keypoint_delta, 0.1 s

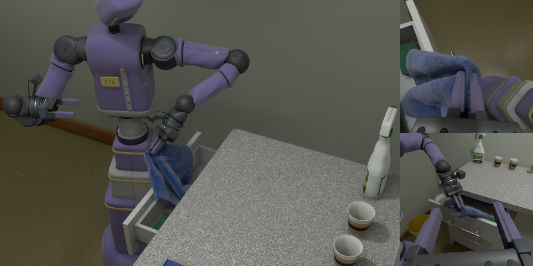R -411 951 1314, 100 7 -3, -1 -15 -99, 68. L -189 1134 1329, -60 68 -42, -55 4 84, 5. Camera 2084, -2 63 78, 100 4 0

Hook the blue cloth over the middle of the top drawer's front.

R500500500500500500500500500 L474527511499501507492501513
